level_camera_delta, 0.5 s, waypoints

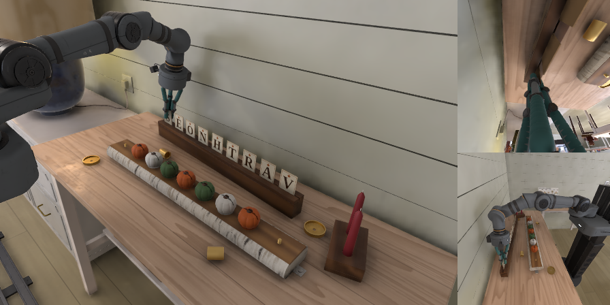R -222 472 1131, -18 97 19, 20 22 -96, 8. Base. Camera 570, 1 49 87, 100 -3 0

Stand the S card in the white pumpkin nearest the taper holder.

R502462477500499500499 B500499500
